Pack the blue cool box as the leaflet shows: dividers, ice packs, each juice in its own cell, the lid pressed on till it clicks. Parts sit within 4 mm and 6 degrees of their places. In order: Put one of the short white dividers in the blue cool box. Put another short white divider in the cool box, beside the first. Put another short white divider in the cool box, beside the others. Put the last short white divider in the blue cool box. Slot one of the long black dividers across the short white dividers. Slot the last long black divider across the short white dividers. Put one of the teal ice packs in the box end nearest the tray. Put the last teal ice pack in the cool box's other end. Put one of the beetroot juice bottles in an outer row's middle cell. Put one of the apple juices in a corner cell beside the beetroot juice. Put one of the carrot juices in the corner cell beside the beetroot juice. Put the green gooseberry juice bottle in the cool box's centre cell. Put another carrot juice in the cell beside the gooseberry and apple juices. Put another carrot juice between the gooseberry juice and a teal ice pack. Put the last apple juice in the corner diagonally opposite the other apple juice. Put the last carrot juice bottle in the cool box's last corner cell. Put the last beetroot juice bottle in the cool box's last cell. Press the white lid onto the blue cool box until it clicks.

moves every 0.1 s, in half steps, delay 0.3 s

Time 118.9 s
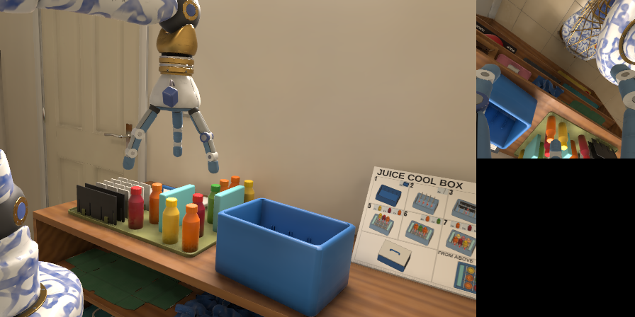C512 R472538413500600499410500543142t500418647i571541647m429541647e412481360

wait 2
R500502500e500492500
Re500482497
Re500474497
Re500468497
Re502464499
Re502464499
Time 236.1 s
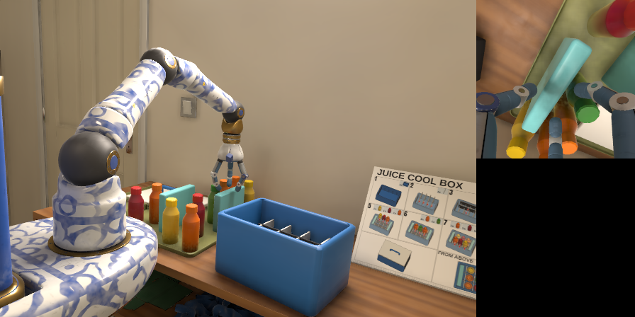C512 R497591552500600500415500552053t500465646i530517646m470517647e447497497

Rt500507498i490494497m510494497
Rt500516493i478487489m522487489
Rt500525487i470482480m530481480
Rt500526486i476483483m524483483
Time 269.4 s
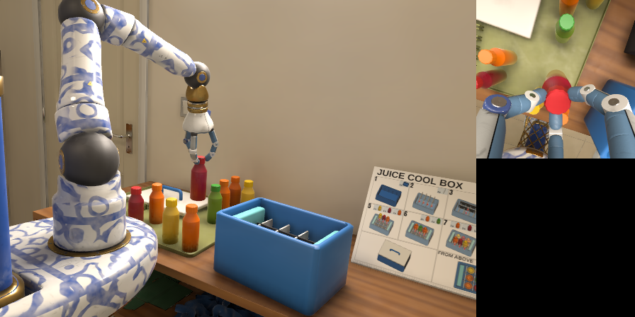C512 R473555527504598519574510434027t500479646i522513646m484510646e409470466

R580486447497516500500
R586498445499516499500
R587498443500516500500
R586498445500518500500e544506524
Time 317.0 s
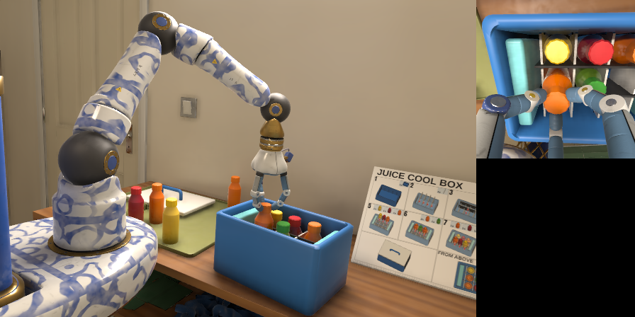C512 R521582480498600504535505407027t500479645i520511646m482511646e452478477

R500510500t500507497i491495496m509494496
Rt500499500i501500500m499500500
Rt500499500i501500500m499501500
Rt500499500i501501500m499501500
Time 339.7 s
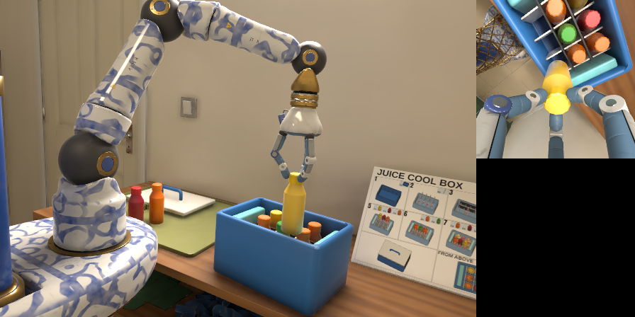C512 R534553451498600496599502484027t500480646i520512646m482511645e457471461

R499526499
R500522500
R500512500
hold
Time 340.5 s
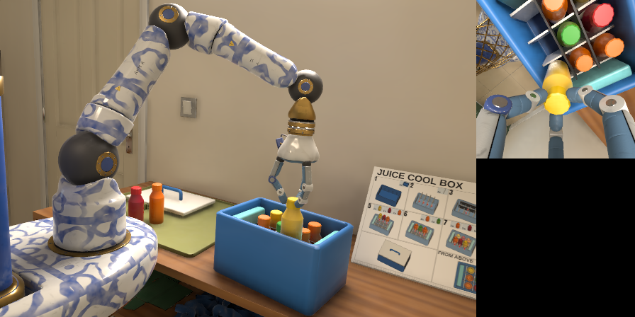C512 R534565451498600496599501484027t500480646i520512646m482511645e460474465

R501566499
R500570497
R500562497
R500546500503500500500
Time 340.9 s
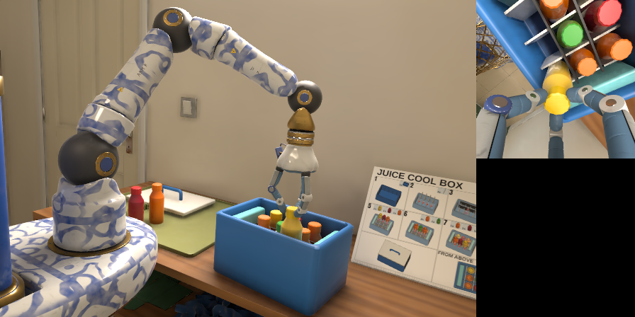C512 R534574451497600496599502484027t500480646i520512646m482511645e463477467

R500532500
R499522499500500500500t500519491i474485484m525487485
R499510499t500507497i490494496m509495496
Rt500499500i499500500m499499500
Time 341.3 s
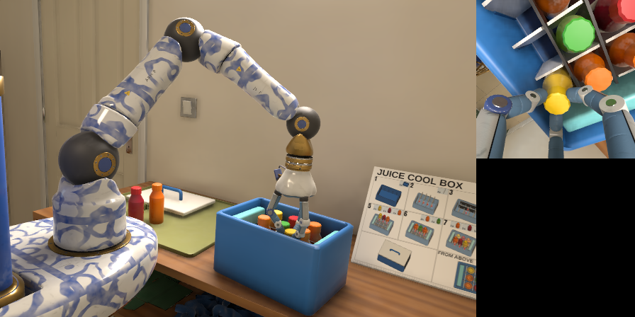C512 R535586450497600497599502484027t500480646i520512646m482512645e468481468

Rt500499500i500501500m498500500
Rt500499500i500501500m497500500
Rt500498500i500501500m497500500
Ri501501499m496500500
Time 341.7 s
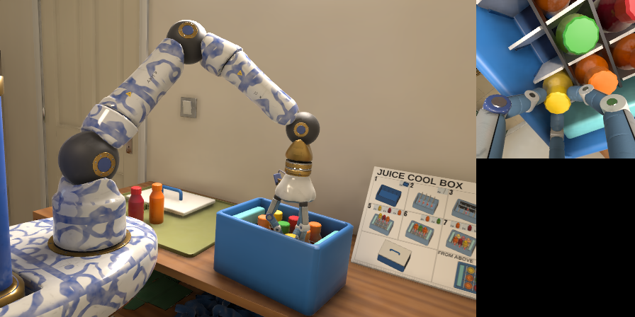C512 R534587450497600496599502485031t500478646i522513647m482513646e469481469

hold
Ri500502499m495500500
hold
Rm494499501
Rm494499501
Rm493499501
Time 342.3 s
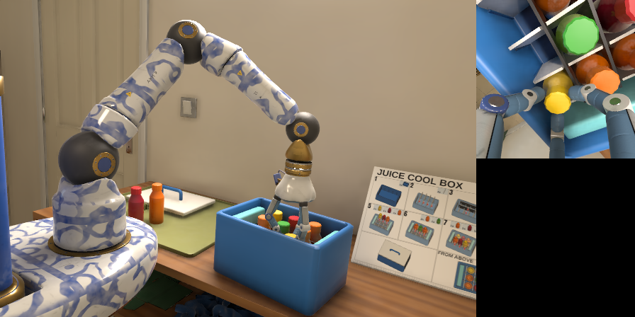C512 R534587451497600496599502485033t500476646i523514646m481514645e469481469

hold
Rm492498501
Ri501500501
Rm492498502
R499494496m492498502
R497478497m492498502
R494460500t500497500i502501500m490498501
R479450516t500494500i504502500m488501501e463478500
R462454538t500494500m493503500
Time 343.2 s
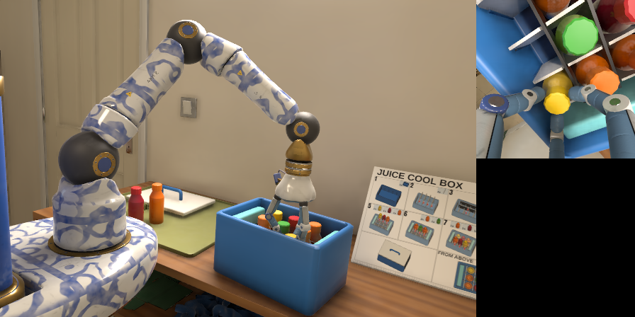C512 R535586451497600496599502485035t500476646i523514646m479514646e468480468

R445470558499502501500t500496500m501503500
R432488568t500498500i501500500m504502499
R427494574497502503500m505501499
R427494574m503500500
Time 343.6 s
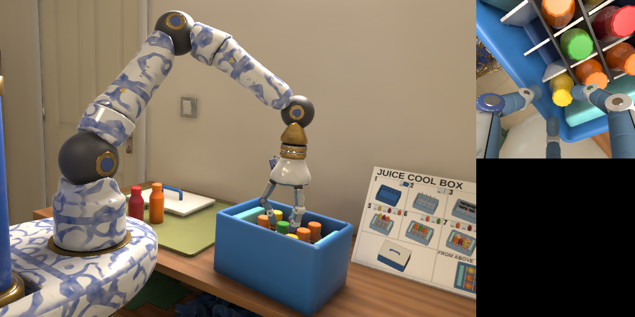C512 R528577456498600496599502484048t500470646i526516647m468514647e457475468

R427494574500502503500m501500500
R427494574500502503500e446492506
R427494574499502504500
R425496575
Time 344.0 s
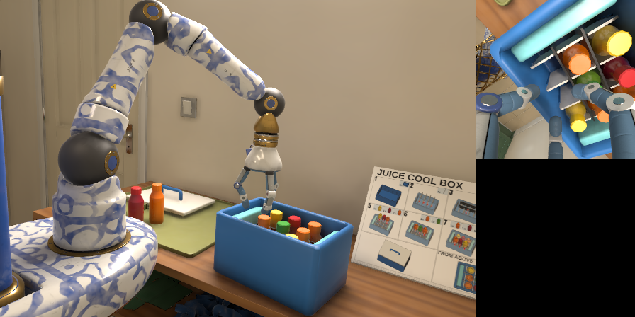C512 R513575473497600495598502483047t500469646i527516647m473516646e443470469

R427496574
R427494574500502503500
R427494574
R427494574500502503500
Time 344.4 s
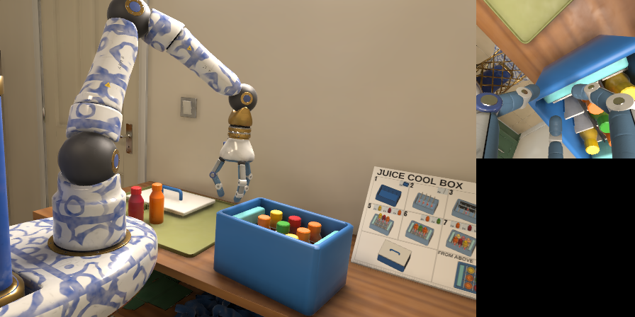C512 R496574489495600494598503482047t500469646i527516647m473516646e432469469

R427494574e462510516
R427496574500500503500e462514519
R427496574500500503500e468516519
R428494572500502503500
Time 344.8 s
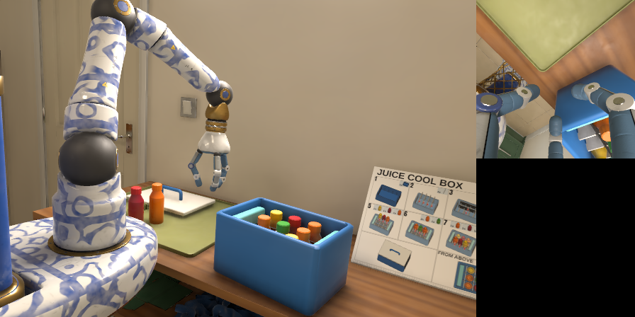C512 R480573506495600493598504480047t500469646i527516647m473516646e423470471

R428494572500502503500
R425494572
R425494572500502503500
R427496574499502504500
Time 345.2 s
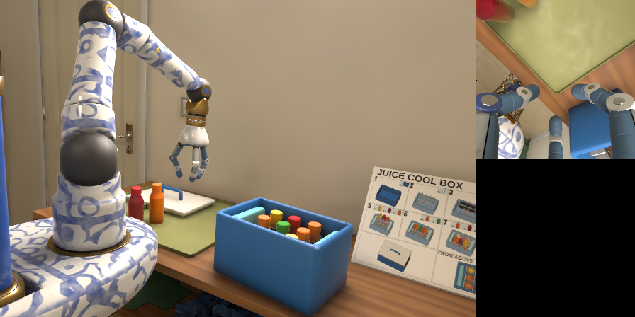C512 R464572522493599492598505479047t500469646i527516647m473516646e416474476

R428496572
R431496570e472534531
R444496557499502501500
R459496541
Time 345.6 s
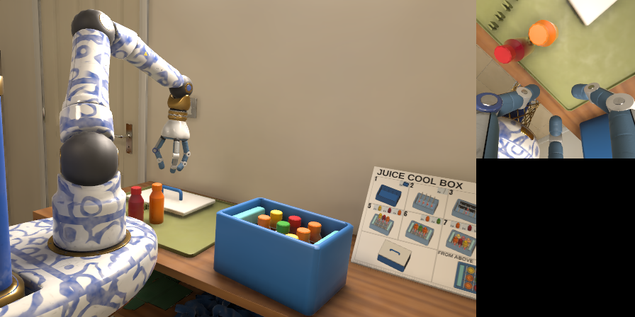C512 R447570539492599491597506478047t500469646i527516647m473516646e410480482

R482498521501500501500
hold
R500500500
hold
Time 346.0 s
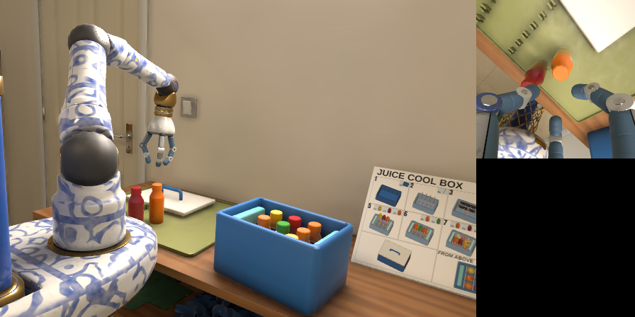C512 R436570550492599489597506477047t500469646i527516647m473516646e406485486

R500502500
R501520499
R504540499
R504552499
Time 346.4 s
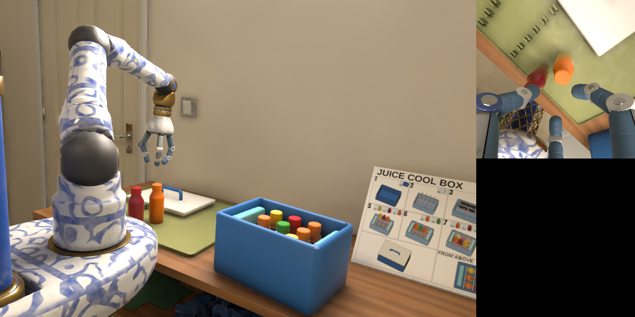C512 R436570551491599490597506477047t500469646i527516647m473516646e406485486

R504556499
R503550500
R503542500t500502500i498499500m502499500
R501536499t500503499i496497499m504498499
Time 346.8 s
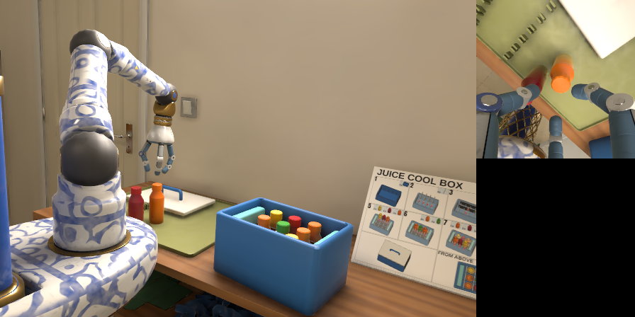C512 R436581550491599490597506477047t500469646i527516647m473516646e406489490

R500530500t500509497i488493496m512493496
R500518500t500501500i498499500m502499500
Rt500506499i493496498m507496498
Rt500496502i505503502m495503502
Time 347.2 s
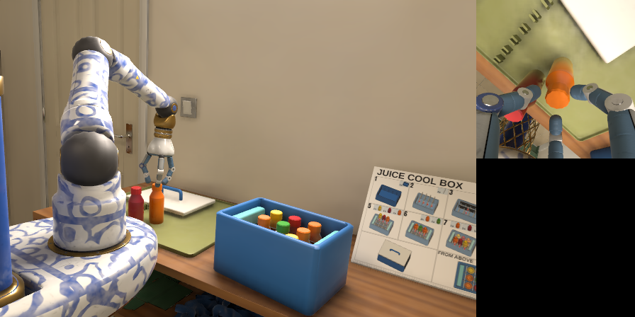C512 R437589550491599490597506477036t500473645i522513645m477513645e406492492

Rt500499502i503502502m497502502
Rt500502500i496498499m504498499
Rt500515494i481489491m519489491
Rt500524488i469482481m530482482
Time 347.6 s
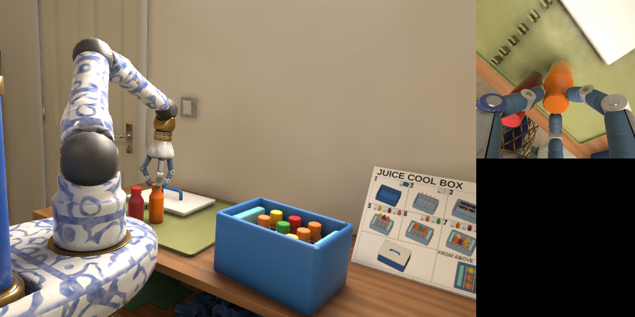C512 R437590550491599490597506477038t500473646i523513646m477513646e406492492

Rm528484482
Rt500516493i478488488m521489489
hold
hold
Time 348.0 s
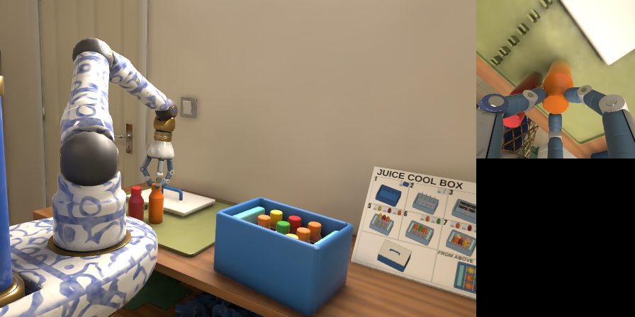C512 R437590550491599490597506477028t500477645i519510645m481510645e406492493

R500478500
R500452500
R501430499e499476479
R500414500t500517492i476487486m523488487e498474476
R499404499t500520490i473485483m526486484
R500398500t500522488i471484480m528485481
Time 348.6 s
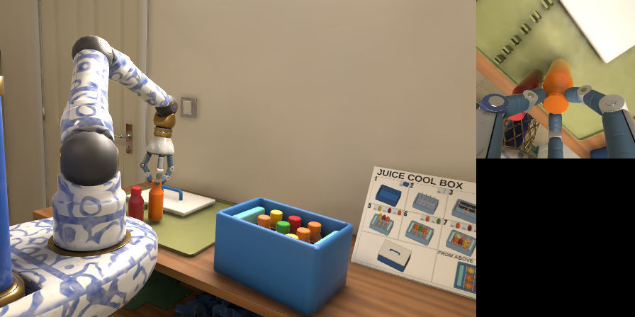C512 R437583550491599490597506477028t500478645i519510645m481511645e406489489

R501394499t500523488i469483479m530484480
R508398491
R528422469
R551450446
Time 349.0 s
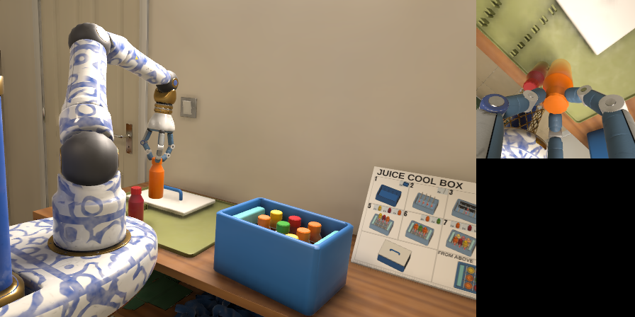C512 R437561550491599491597506477027t500478645i519510645m481511645e408482483

R566474430499498501500e520466458
R572490425e521470459
R572498422499498499500e524472459
R575500422499498499500
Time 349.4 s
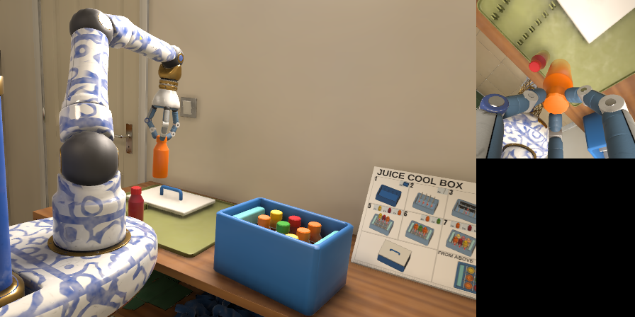C512 R445546542491599491597507478027t500478645i519510645m481510645e413474475

R575500422499498499500
R573498423499498499500
R572498422499498499500
R573498421
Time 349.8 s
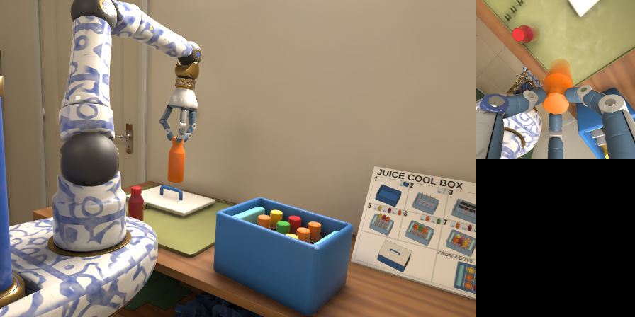C512 R461546525491599491598507479027t500478645i519510645m481510645e419468465

R575498422499498499500
R573500423499496499500e523492483
R573500423
R573498423
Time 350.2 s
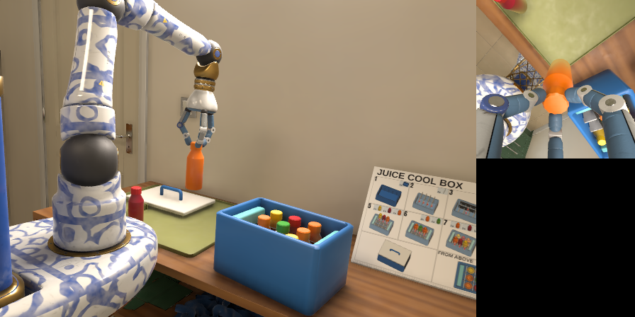C512 R477546507491599491598507480027t500478645i519510645m481510645e426464457

R575498422499498499500
R573498423
R573498423499498499500
R570498426
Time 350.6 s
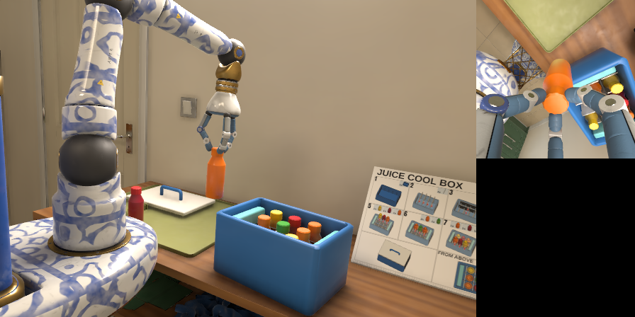C512 R493546490491599490598507482027t500478645i519510645m481510645e432463455

R558498439499498499500
R541498456
R520498477
R506500494
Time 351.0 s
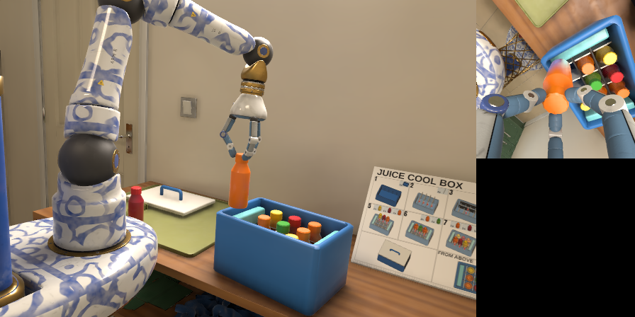C512 R508546473491599490598507483027t500478645i519510645m481510645e438464457

hold
hold
R500498500
hold
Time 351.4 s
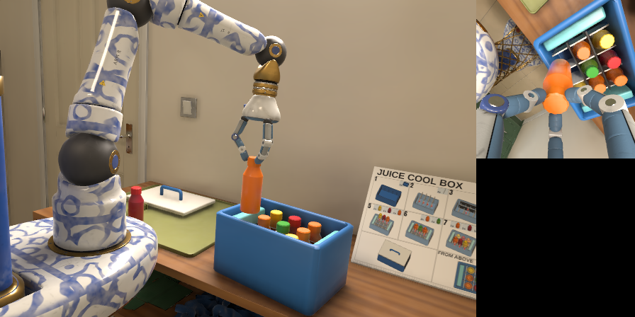C512 R512546469491599490598507484027t500478645i519510645m481510645e440465458

R500508500501500499500
R503524500504500496500e499502507
R504542499e503506514
R503558500501500499500e510510521
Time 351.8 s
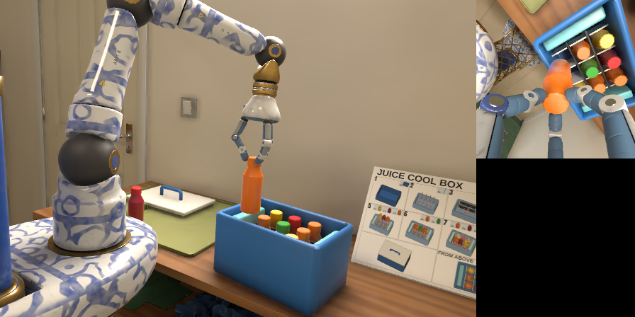C512 R512547469492599490599506484027t500478645i519510645m481510645e440465458

R501556501
R500542500
R499530499
R499524499t500522489i469483478m530485480
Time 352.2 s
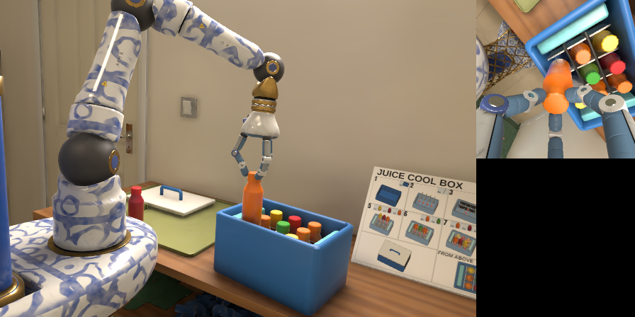C512 R513558469493599492599505484027t500478645i519510645m481510645e441467462

R500518500
hold
hold
hold
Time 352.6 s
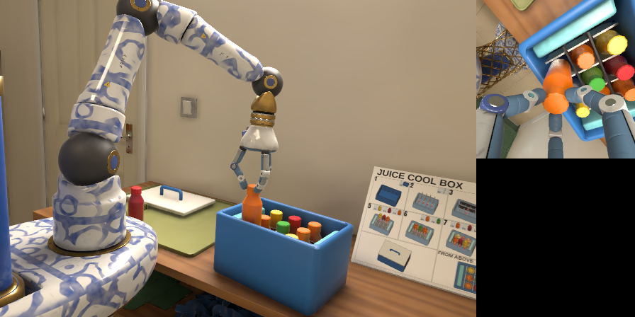C512 R512564469493599492599505484027t500478645i519510645m481511645e443468465

R500522500
R500550500
R500566500
R500570500
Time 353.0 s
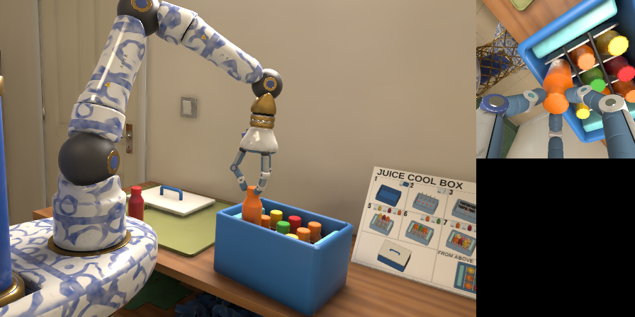C512 R512567469494599492599505484027t500478645i519510645m481511645e444469465

R500560500
R500546500
R500532500
R500522500t500517492i475487485m524488486
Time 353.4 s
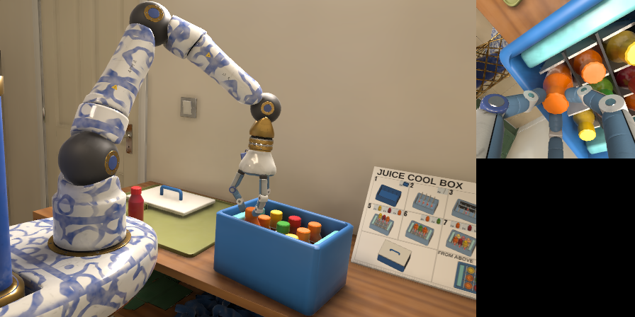C512 R512582469493599491599506484027t500478645i519510645m481511645e449474472

Rt500506498i491495496m509496496
R499500499t500499500i501500500m500501500
Rt500499500i501501500m499501500
hold
